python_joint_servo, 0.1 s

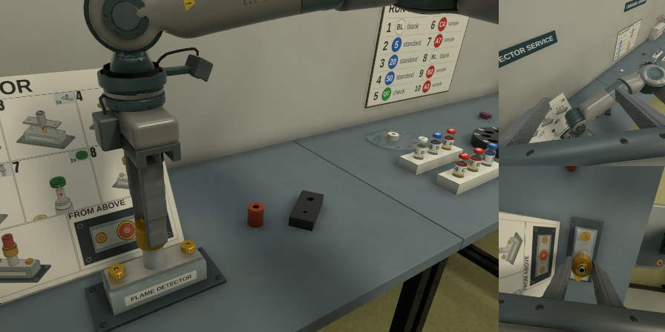R joints 100 11 -104 86 -79 79 165, 627 18 107, 0 0 -100, -100 4 0, 38. L joints 108 30 -45 110 -93 92 45, 555 40 590, 60 -58 -55, -67 -74 6, 128. Torso joints 695. Camera 238 143 402, 72 -52 -46, -57 -82 3
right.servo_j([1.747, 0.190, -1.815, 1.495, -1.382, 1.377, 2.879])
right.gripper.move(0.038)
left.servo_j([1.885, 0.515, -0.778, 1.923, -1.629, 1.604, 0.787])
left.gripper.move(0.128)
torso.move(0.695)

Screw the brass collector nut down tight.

right.servo_j([1.748, 0.190, -1.814, 1.493, -1.380, 1.380, 2.877])
right.gripper.move(0.048)
